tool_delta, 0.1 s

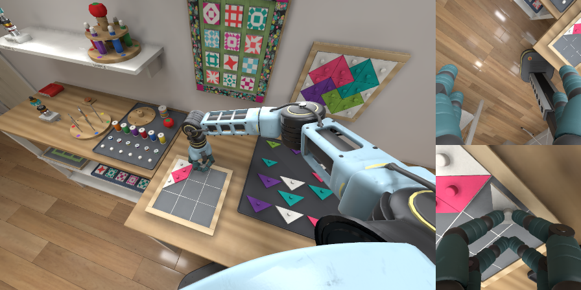R -60 615 371, 5 99 -9, 90 -1 44, 7, tips 19 -12 131, 19 12 131, -19 6 130, -19 -5 130. L -515 133 174, 0 100 0, 93 0 36, 112, tips 19 66 131, 19 -66 131, -19 -66 131, -19 66 131. Base. Head -21 52. Camera 685, 0 79 61, 100 0 0

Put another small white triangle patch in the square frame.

R502497515501501500493t500508497i500486494m500490495r500510495 L500500500500500500500 B500500500
